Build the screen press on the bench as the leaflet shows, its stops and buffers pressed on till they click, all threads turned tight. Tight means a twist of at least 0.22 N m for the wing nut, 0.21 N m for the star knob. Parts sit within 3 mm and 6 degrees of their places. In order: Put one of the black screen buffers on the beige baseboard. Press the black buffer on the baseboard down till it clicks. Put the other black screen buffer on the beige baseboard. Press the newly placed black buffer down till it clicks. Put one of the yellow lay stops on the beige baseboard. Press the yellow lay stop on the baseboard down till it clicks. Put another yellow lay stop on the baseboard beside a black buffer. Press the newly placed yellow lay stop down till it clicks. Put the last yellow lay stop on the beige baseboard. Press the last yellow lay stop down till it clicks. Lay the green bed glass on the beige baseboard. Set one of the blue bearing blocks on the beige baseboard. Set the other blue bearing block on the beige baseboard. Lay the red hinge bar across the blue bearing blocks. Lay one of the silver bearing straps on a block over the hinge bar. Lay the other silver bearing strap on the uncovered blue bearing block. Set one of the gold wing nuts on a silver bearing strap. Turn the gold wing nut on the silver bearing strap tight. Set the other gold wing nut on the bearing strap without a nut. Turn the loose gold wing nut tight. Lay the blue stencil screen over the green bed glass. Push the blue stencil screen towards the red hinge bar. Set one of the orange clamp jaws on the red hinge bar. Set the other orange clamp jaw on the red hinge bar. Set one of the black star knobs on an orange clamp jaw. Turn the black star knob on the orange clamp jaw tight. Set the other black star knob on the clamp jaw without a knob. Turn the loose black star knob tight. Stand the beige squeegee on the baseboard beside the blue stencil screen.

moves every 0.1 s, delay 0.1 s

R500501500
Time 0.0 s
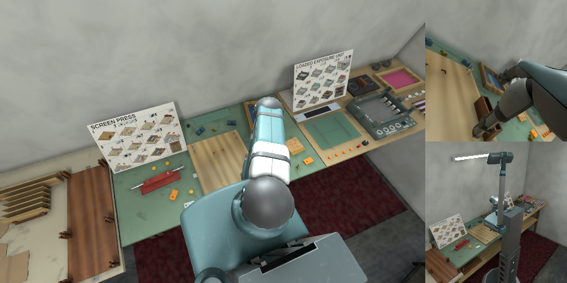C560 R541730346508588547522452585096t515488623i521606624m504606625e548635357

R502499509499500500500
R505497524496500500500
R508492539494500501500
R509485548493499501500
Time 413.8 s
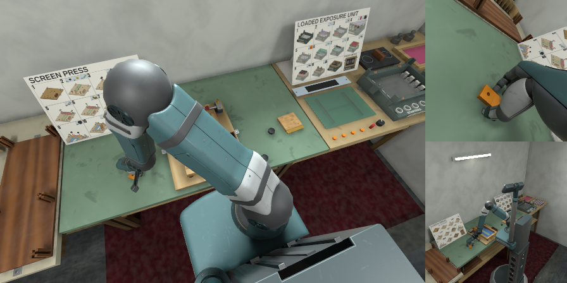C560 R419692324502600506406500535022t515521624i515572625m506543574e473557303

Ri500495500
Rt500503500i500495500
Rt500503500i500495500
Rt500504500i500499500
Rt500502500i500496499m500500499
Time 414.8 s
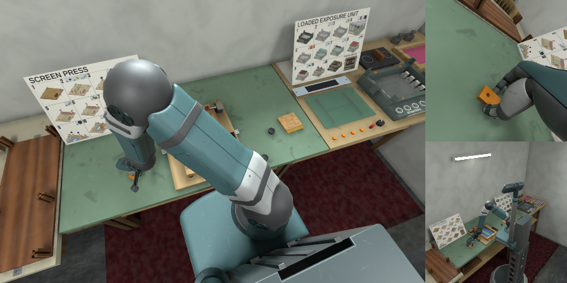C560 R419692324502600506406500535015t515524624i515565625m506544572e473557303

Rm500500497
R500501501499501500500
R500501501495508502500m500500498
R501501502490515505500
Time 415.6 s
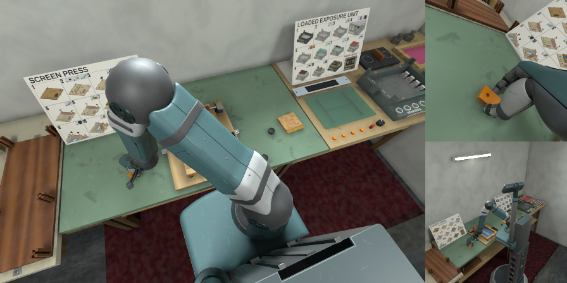C560 R419692325492599490419500559015t515525624i516566626m506544567e473557304

R504502502488522512500
R504503502488521514500
R504503501489520516500
R504503500490518517500
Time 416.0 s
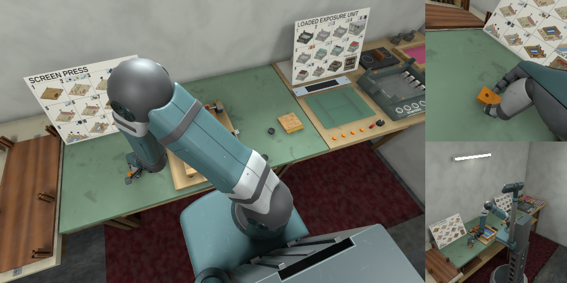C560 R420692325470593478441500581015t515525624i516566626m506544567e472559306

R504504500491517519500
R504504500491516520500
R504504500492513519500
R503504500494509517500
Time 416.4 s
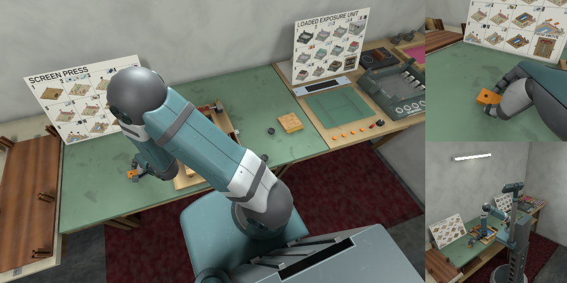C560 R420692325441577476463500593015t515525624i516566626m506544567e468566309

R502503500497505510500
R500502500499502504500
hold
R500502500
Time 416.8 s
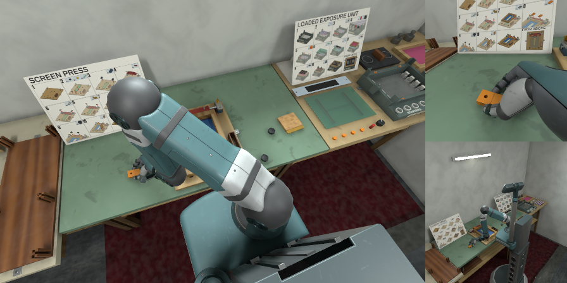C560 R420692325428566478471500596015t515525624i516566626m506544567e464573311

Rt501504499i500496499
Rt500501500i500499500
Rt500499500i500501500
Rt499497500i500503500
Rt499495500i500505500
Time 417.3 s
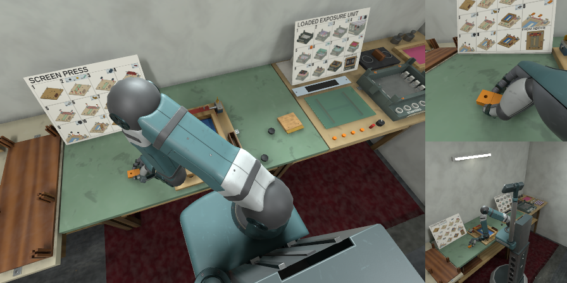C560 R420692325428566478471500596016t515524625i515567626m506544567e464573312

Rt500494500i500507500m500500502
Rt500494500i500505500m500499504
Rm500500506
Rm500500505
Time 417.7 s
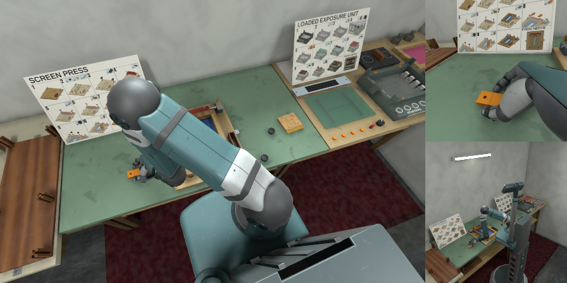C560 R420692325428566478471500596024t515519624i515573626m506543569e464573312

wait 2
Rm500500501
Rt499500500
R501500500t499493500i500506500
R504494501t499484500i500513500
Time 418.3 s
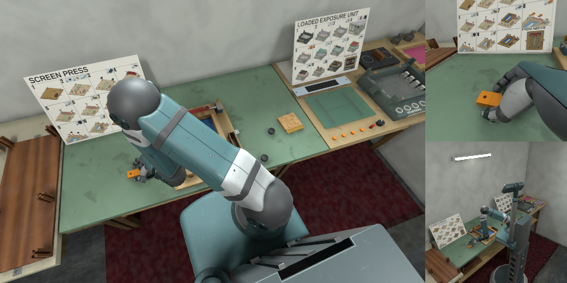C560 R420692325428566478471500596027t515517624i515574626m506543574e464573312

R507487502502500499500t500488500
R505486501507496496500t501495500
R501489499513490491500t501501500
R497492498517486488500
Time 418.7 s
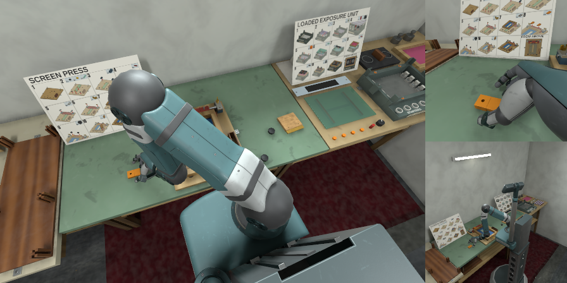C560 R422688325431570480468495594045t515505625i515586626m506543574e467568311

R497493497519484487500
R497494497519483486500
R497495496519482486500
R496495496519482487500
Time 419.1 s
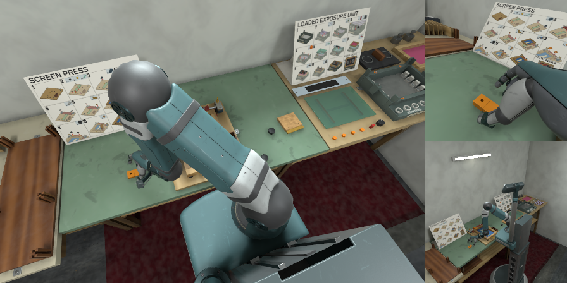C560 R422685325450586488445480581044t515506625i515587626m506543574e471561308

R496495496519482488500
R497496496519481488500
R497497495519481487500
R497497495519481488500
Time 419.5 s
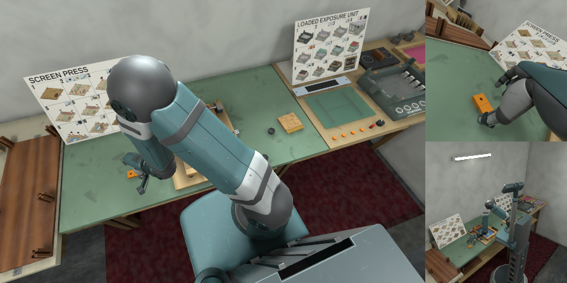C560 R421683324468595503422472556044t515506625i515587626m506543574e474556304

R497498495518481488500
R497498495518481489500
R498499495519480489500
R498499495519480489500
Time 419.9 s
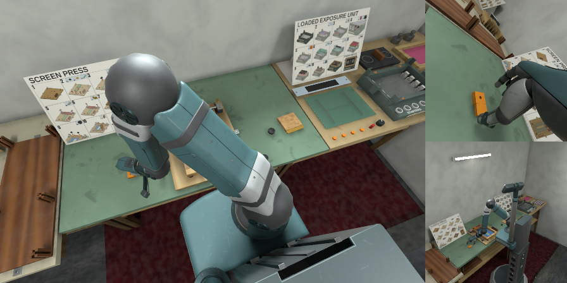C560 R421682322481596522406476524044t516506625i515587626m506543574e476553300

R498500495518480489500
R499501495518480489500
R499502495518480490500
R499503496516482492500
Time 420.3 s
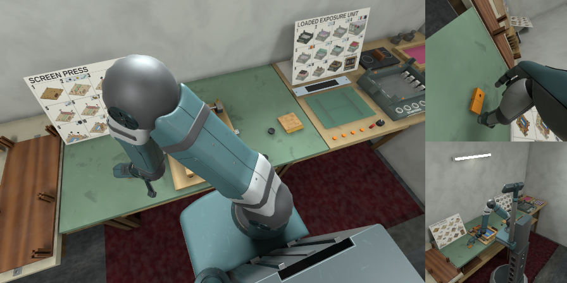C560 R420682321486590542401490491044t516506625i515587626m506543574e476552298

R500505497512486493500
R500504498507492496500
hold
hold
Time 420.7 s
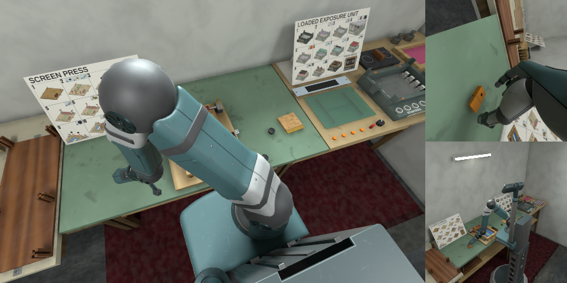C560 R420682321485583553404500473044t516506625i515587626m506543574e476552296

hold
R499509500
R498517500
R498520502
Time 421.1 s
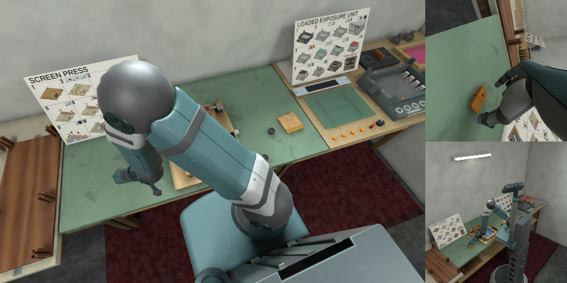C560 R420685321485584553404500473044t516506625i515587626m506543574e474553297

R498517504500501500500
R498515506
R498512506500501500500
R499508504
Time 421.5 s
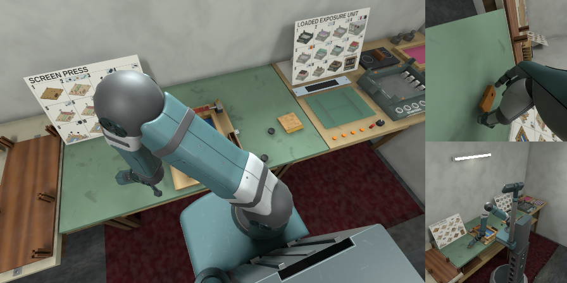C560 R419691323486584553403500474044t516506625i515587626m506543574e469559299

R500503501
hold
Rt500502500i500498500
Rt500504500i500496500m500500497
Rm500501500
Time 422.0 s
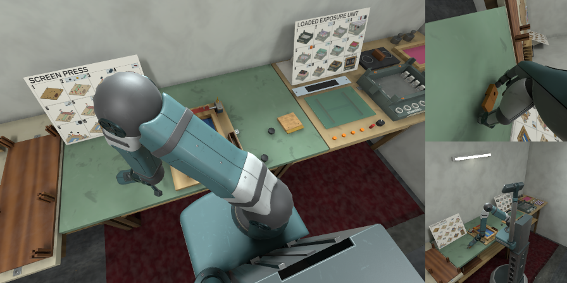C560 R419692323486584553403500474043t515506625i515586626m506543574e468560300

Rt500504500i500496500m500500501
Rt500503500i500496500
Rt500503500i500496500
Rt500503500i500495500
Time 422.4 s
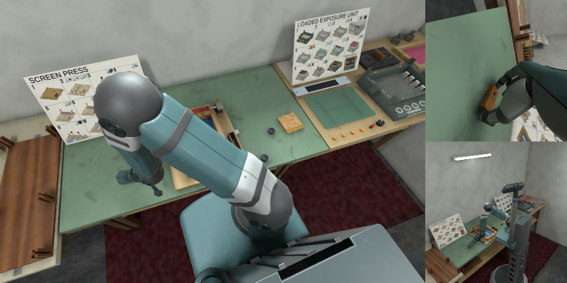C560 R419692323486584553403500474036t515511625i515581626m506543574e468560300

Rt500503500i500495500
Rt500504500i500495500
Rt500501500i500498500
Rt500505499i500495499m500500498
Rm500500497
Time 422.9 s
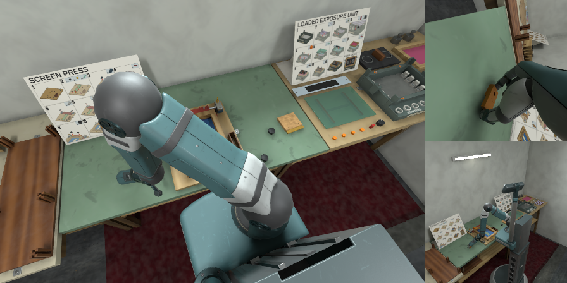C560 R419692323486584553403500474032t515513625i515577626m506543574e468560300

Rt500506499i500494499m500500497
Rt500506500m500500497
Rm500500497
Rm500500497
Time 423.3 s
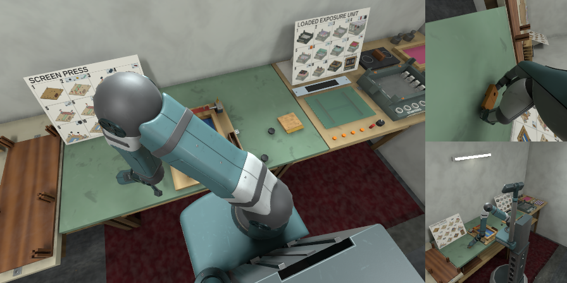C560 R419692323486584553403500474032t515513624i515577625m506543571e468560300

R500501500499501500500
R499500501492507499500m500500497
R498499503486513497500
R498499503482517497500
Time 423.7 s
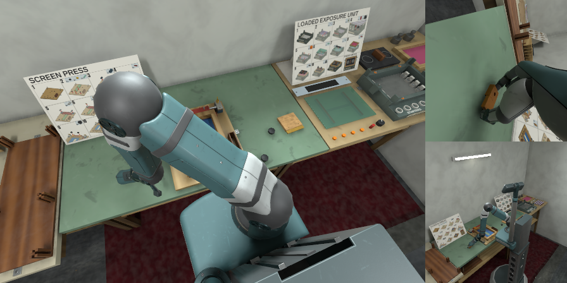C560 R419692323488586550402500478032t515514624i515577625m506543568e469560300

R499500503482520498500
R499500503482521500500
R499500504483522501500
R500500504484522503500
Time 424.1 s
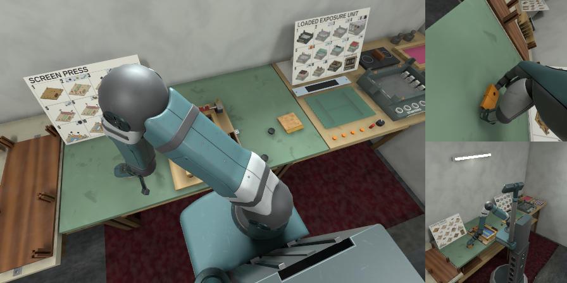C560 R419692324501596527400500505031t515514625i515577625m506543566e471557301

R501500503485522504500
R501501503487520504500
R500501502489516504500
R500501501494509502500
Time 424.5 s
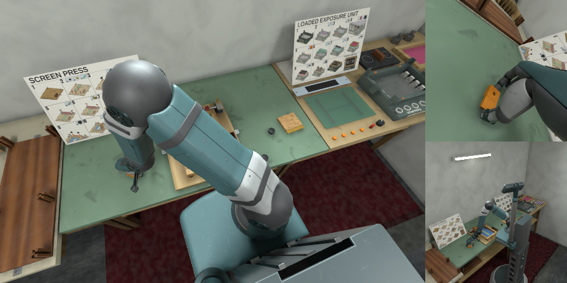C560 R419692324502600505407500535031t515514625i515577625m506543566e473557303

R501501501498503501500
hold
R500501500500500500500
R500501500
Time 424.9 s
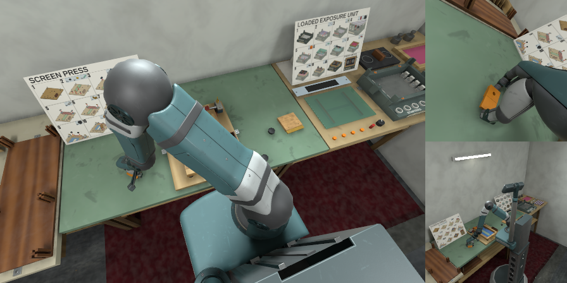C560 R419692324500600500410500543031t515514625i515577625m506543566e473557303

Rt500504500i501495500m500501500
Rt500501500i500498500m500501500
Rt500499500i500501500m500499500
Rt500497500i500503500m500499500
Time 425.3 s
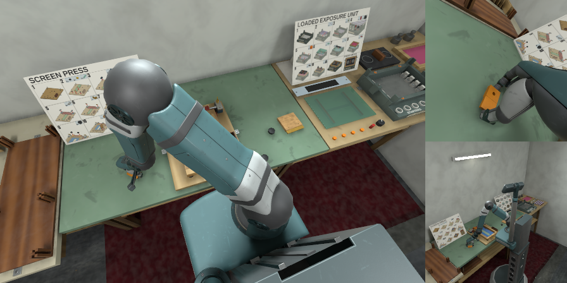C560 R419692324500600499410500543033t515513625i515577626m506544566e473557303

Rt500495500i500505500
Rt500493500i500509500m500500504
Rt500496500i500507500m500500506
Rm500500506
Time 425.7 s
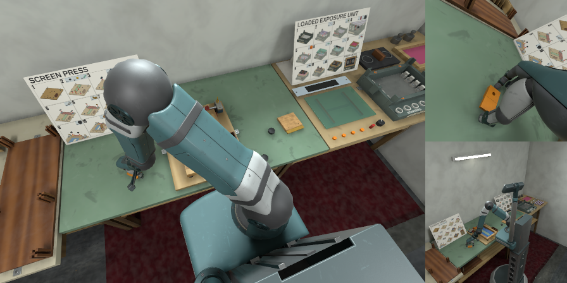C560 R419692324500600499410500543041t515507625i515584626m506543568e473557303

Rm500501504
Rt500501500
hold
Rm500500501
hold
Rt500504500i500496500
hold
Ri500496500
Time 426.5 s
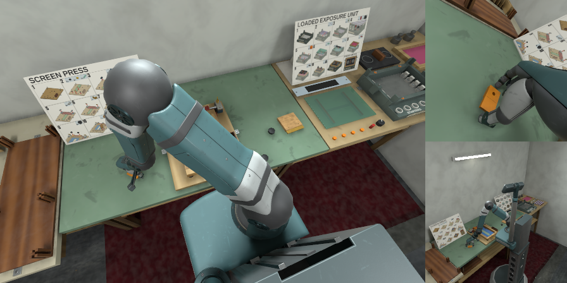C560 R419692324500600500410500543042t515508625i515586626m506544574e473557303

Rt500503500i500495500
Rt500503500
Rt500503500i500495500
Rt500503500i500495500
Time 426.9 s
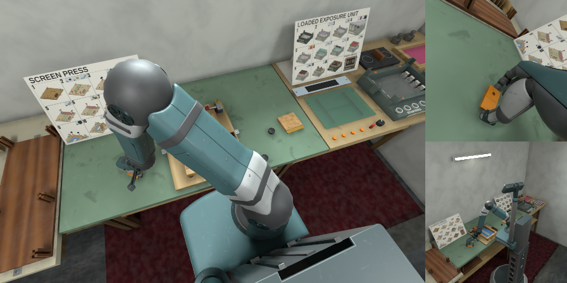C560 R419692324500600500410500543034t515513625i515579626m506544574e473557303

Rt500504500i500494500
Rt501502500i501497500
Rt501505499i501495499m500500497
hold
Rt500507499i500494499m500500497
Rm500500497
Rm500500497
